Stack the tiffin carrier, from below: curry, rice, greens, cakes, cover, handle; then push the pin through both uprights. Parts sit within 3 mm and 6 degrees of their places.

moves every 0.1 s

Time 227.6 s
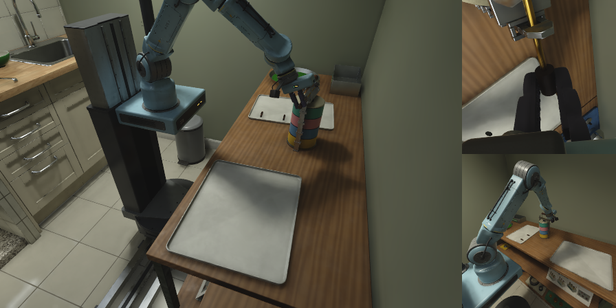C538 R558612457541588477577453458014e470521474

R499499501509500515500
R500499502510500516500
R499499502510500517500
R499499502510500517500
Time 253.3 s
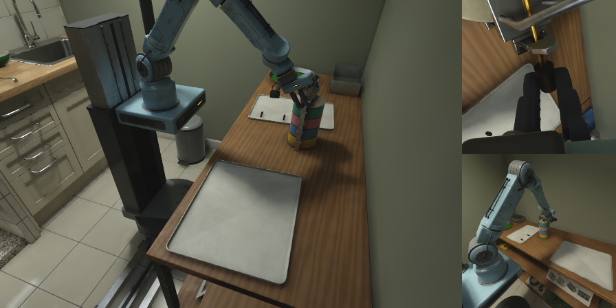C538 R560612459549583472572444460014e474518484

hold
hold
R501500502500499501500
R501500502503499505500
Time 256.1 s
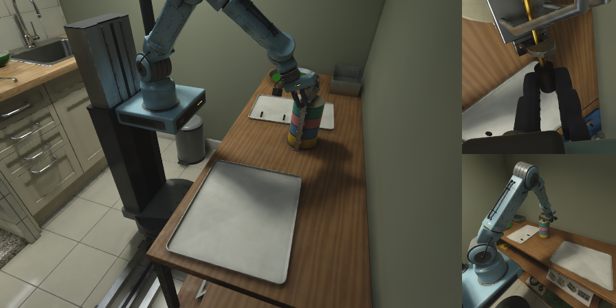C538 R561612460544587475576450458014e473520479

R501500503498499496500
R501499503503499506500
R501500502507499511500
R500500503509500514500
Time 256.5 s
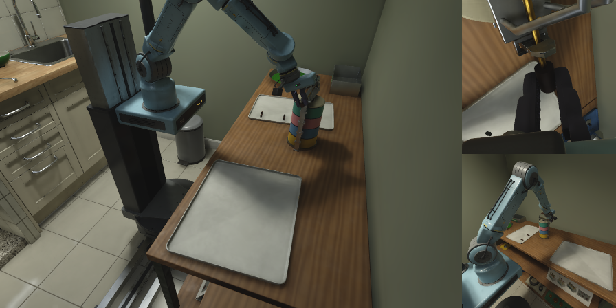C538 R561612460540589477578454458014e473521477

R500499503510500515500
R500499503510500516500
R500499503510500516500
R500499503510500517500
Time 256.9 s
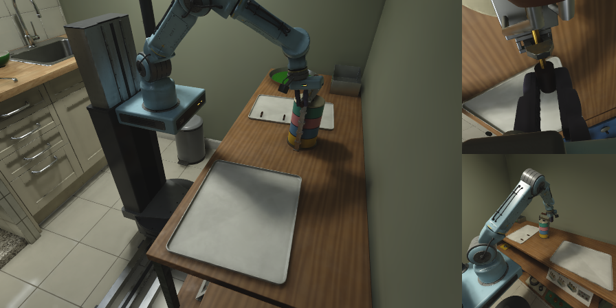C538 R560612460517598490586480453014e477529471

R501498503510500517500
R501499503510500516500
R500499503509500516500
R500499503509500517500
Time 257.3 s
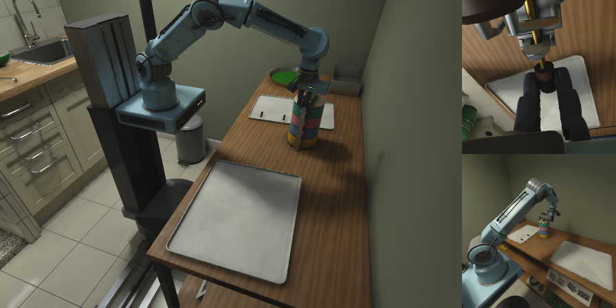C538 R560611461492600504587509452014e486538470

R501499503507500512500
R502501502500500500500
R502501503494500489500
R501501503492500484500
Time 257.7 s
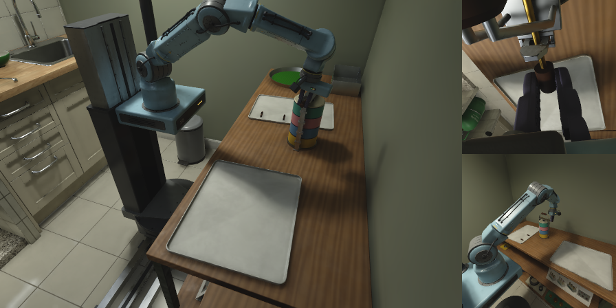C538 R560611461490599505587512452014e488539470

R502501503491500483500
R502501503491500483500
R502501503491500483500e479480501
R502501502491499483500
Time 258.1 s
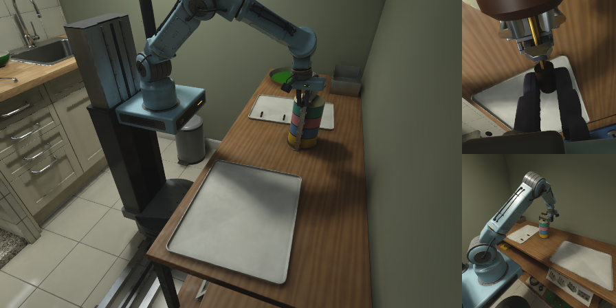C538 R560612461514599491586483452014e478530471

R503501502491499483500
R503500502491499483500
R502500502491499483500
R502501503492499485500
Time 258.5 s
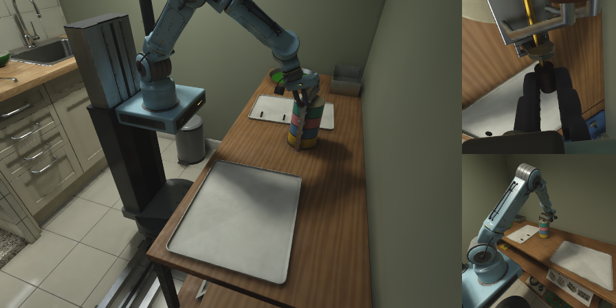C538 R561612460538590478579456457014e473522476

R502501503493499487500
R502500503497499494500
R501500503503499504500
R501500503507499510500
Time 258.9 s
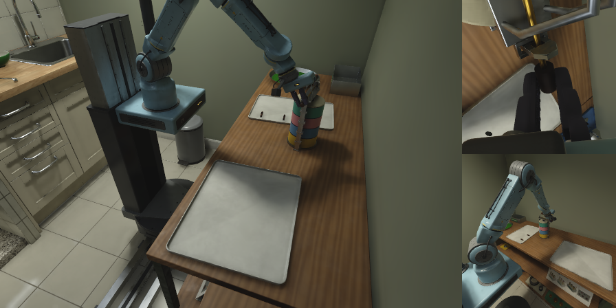C538 R561612460545586474575448459014e474520481

R501499504508499514500
R500499504509500515500
R500499504510500516500
R501499504510499516500
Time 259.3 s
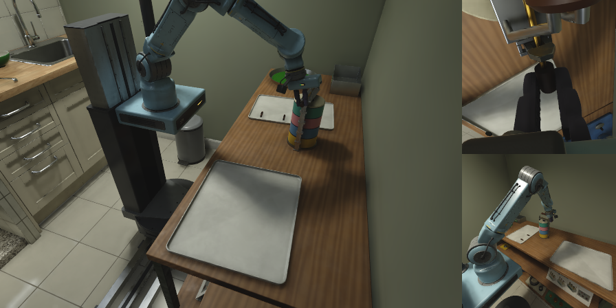C538 R560612461523596485584472454014e476526472

R501499504510499516500
R500499504510500516500
R501499504510500516500
R501499503510500516500
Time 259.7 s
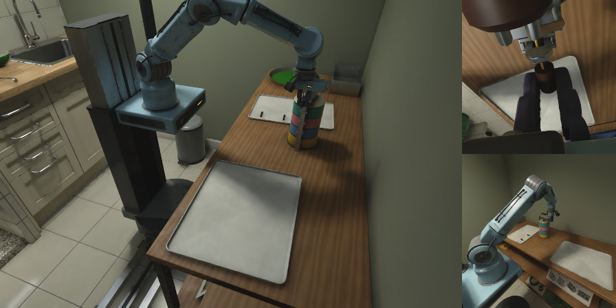C538 R560611461499600500588500452014e484535470

R501499503510500516500
R501499503508500515500
R501500503502500503500
R502501503495500490500
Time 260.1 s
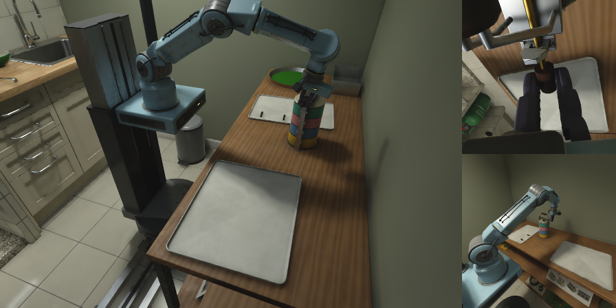C538 R560611461483598509586519453014e490542471

R501501503492500485500
R502501503491500483500
R502501503491500483500
R502501503491499483500e479480501
